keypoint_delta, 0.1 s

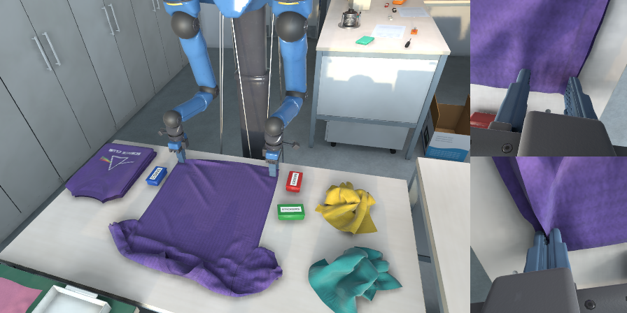R -323 898 1116, 0 100 0, -32 0 -95, 4. L 95 888 991, 0 100 -1, 31 1 95, 40. Base. Camera 1713, -5 63 78, 100 8 0

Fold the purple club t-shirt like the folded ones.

R500502500501501504498501495 L500502500
